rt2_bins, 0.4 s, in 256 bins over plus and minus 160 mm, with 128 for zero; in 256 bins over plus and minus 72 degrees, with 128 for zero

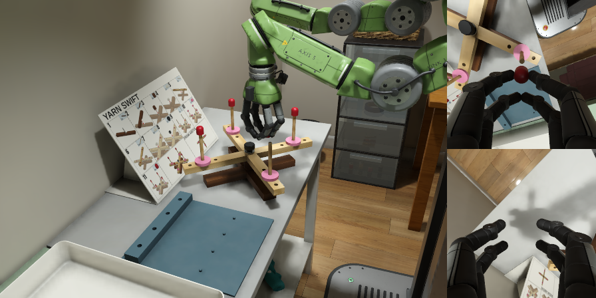R 557 -332 190, 0 0 -100, -72 70 0, 45, tips 19 -30 147, 18 30 147, -18 30 146, -18 -30 146. L 406 178 229, 0 0 -100, -89 45 0, 17, tips 19 16 147, 18 -17 147, -18 -7 143, -18 7 144. Base. Camera 143 1050 703, 34 -80 -49, -93 -36 -5

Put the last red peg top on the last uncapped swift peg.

0 128 128 128 128 128 128 164 128 128 128 128 128 128 128 128 128 128 128 128 124 120 115 128 128 128 250 128 128 128 128 128 128 128 128 128 128 128 128 128 128 128
